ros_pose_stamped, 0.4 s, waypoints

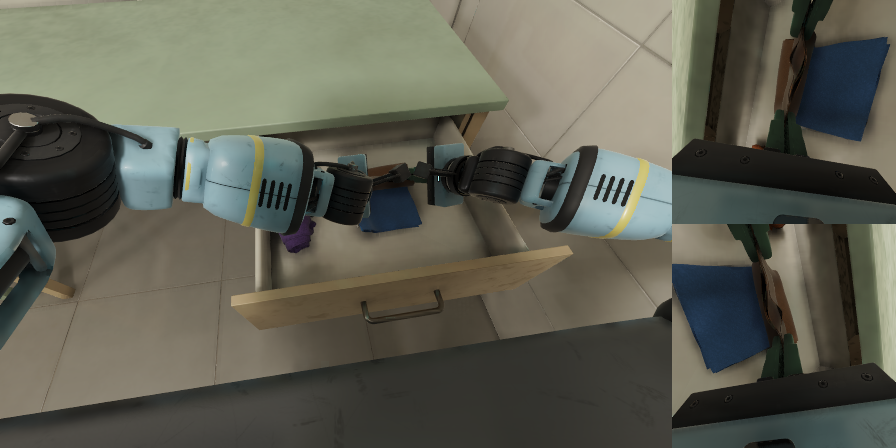R 603 -236 724, 69 29 -67, 70 0 72, 3. L 599 -120 723, 67 -30 -67, -71 0 -71, 3. Base. Head -8 58. Camera 216 -10 1182, 52 -7 -85, -14 -99 0
right_pose: {position: {x: 0.6033, y: -0.2358, z: 0.7235}, orientation: {x: 0.604, y: 0.685, z: 0.366, w: 0.178}}
right_gripper: {position: 0.0031}
left_pose: {position: {x: 0.5988, y: -0.1196, z: 0.7234}, orientation: {x: -0.605, y: 0.686, z: -0.369, w: 0.166}}
left_gripper: {position: 0.0031}
base: {forward: 0.0000, left: 0.0000, turn_left: 0.000}
head: {pan: -0.140, tilt: 1.014}

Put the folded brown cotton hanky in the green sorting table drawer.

right_pose: {position: {x: 0.5873, y: -0.2359, z: 0.7043}, orientation: {x: 0.609, y: 0.690, z: 0.356, w: 0.164}}
right_gripper: {position: 0.0000}
left_pose: {position: {x: 0.5820, y: -0.1194, z: 0.7049}, orientation: {x: -0.615, y: 0.690, z: -0.353, w: 0.147}}
left_gripper: {position: 0.0019}
base: {forward: 0.0000, left: -0.0002, turn_left: 0.000}
head: {pan: -0.139, tilt: 1.012}
